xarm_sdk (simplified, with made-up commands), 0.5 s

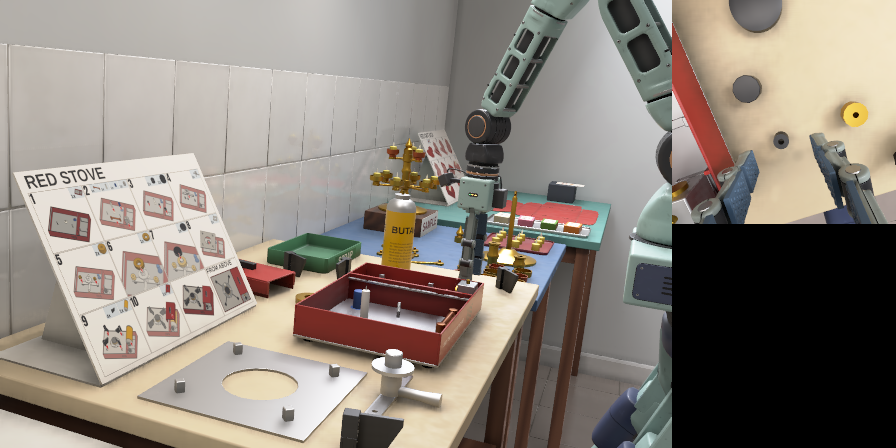R 386 -81 892, 0 0 -100, -7 -100 0, 54. Base. Camera 110 1331 1236, 37 -91 -19, -92 -39 8
arm.set_servo_cartesian([385.8, -81.2, 891.7, -179.8, 0.0, -3.7])
arm.set_gripper_position(334)
base.move(0.0, 0.0, 0.0)

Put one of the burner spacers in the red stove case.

arm.set_servo_cartesian([386.0, -83.2, 875.8, -179.9, -0.5, -4.4])
base.move(0.0, 0.1, 0.0)
